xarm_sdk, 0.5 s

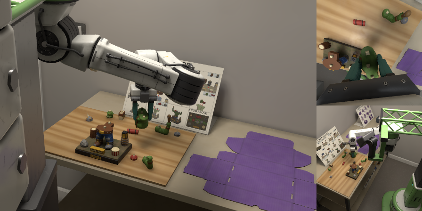R 650 -237 991, 1 0 -100, 16 -99 0, 46. Base. Camera -626 -253 1651, 90 -3 -43, 0 -100 7
arm.set_servo_cartesian([650.3, -237.5, 991.2, 179.9, -0.3, 9.0])
arm.set_gripper_position(420)
base.move(0.0, 0.0, 0.0)

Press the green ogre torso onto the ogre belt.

arm.set_servo_cartesian([635.6, -178.8, 1013.3, 180.2, -0.1, 35.2])
arm.set_gripper_position(386)
base.move(0.1, -0.2, 0.0)
